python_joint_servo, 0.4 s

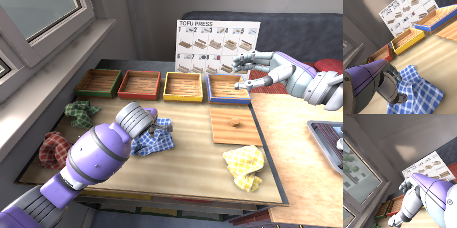R joints 29 58 5 131 76 -37 68, 480 -162 331, 20 93 -30, 98 -19 7, 80, tips 15 -1 124, 21 94 125, 4 94 125, -12 95 122. L joints 51 22 -42 113 7 -88 45, 498 72 58, 0 0 -100, -100 2 0, 38, tips 15 -20 125, 21 -74 125, 3 -73 125, -12 -74 122. Torso joints 404. Base. Head 0 50. Camera 173 0 539, 64 0 -77, 0 -100 0
right.servo_j([0.511, 1.004, 0.080, 2.279, 1.326, -0.637, 1.185])
right.gripper.move(0.080)
right.move_thumb(0.015, -0.001, 0.124)
right.move_index(0.021, 0.094, 0.125)
right.move_middle(0.004, 0.094, 0.125)
right.move_ring(-0.012, 0.095, 0.122)
left.servo_j([0.899, 0.382, -0.727, 1.971, 0.117, -1.528, 0.780])
left.gripper.move(0.038)
left.move_thumb(0.015, -0.020, 0.125)
left.move_index(0.021, -0.074, 0.125)
left.move_middle(0.003, -0.073, 0.125)
left.move_ring(-0.012, -0.074, 0.122)
torso.move(0.404)
base.move(0.000, 0.000, 0.000)
head.move(0.002, 0.872)

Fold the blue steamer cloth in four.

right.servo_j([0.510, 1.004, 0.081, 2.279, 1.327, -0.637, 1.184])
right.move_index(0.021, 0.095, 0.125)
left.servo_j([0.893, 0.372, -0.730, 1.956, 0.100, -1.527, 0.795])
left.move_thumb(0.015, -0.021, 0.124)
head.move(0.001, 0.872)
